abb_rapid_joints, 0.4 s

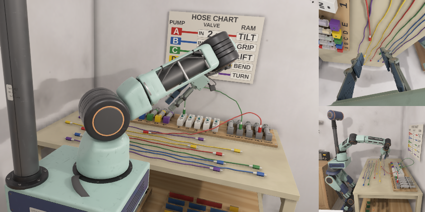R joints -129 -63 -116 67 -16 87 60, 564 -50 957, -17 61 -78, -87 -46 -18, 50. Torso joints 297. Camera -521 -281 1295, 92 24 -31, 28 -96 7
MoveAbsJ [-129.4,-63.4,-115.8,67.0,-16.3,87.2,60.5], vmax, fine, tool0;
g_MoveTo 50.3;
Set_torso [296.8];

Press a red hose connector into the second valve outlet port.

MoveAbsJ [-130.5,-73.4,-118.4,70.8,-9.5,80.4,70.6], vmax, fine, tool0;
